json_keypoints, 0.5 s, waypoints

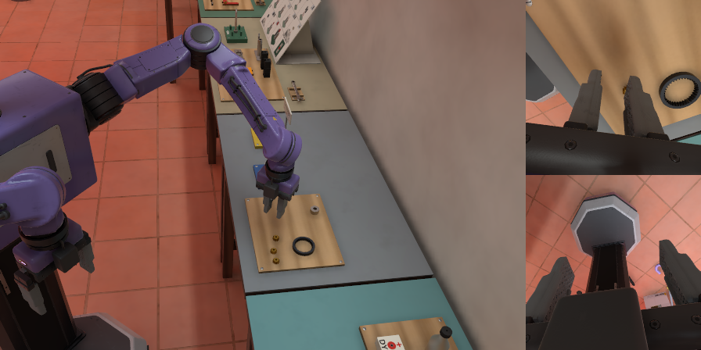R 343 -106 244, 0 0 -100, 0 -100 0, 94. L 463 425 67, -1 1 -100, 100 7 -1, 27. Camera 863 -379 956, -36 66 -65, 84 53 7
{"right": {"points": [342.4, -105.8, 364.3, 342.5, -48.9, 244.2, 342.5, -162.9, 244.4]}, "left": {"points": [464.0, 423.9, 186.8, 486.4, 426.4, 66.6, 439.8, 423.3, 67.0]}}

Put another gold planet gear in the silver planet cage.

{"right": {"points": [342.6, -106.1, 364.3, 342.7, -49.1, 244.3, 342.5, -163.1, 244.3]}, "left": {"points": [496.0, 383.8, 161.9, 517.6, 391.2, 41.8, 473.2, 376.6, 42.0]}}
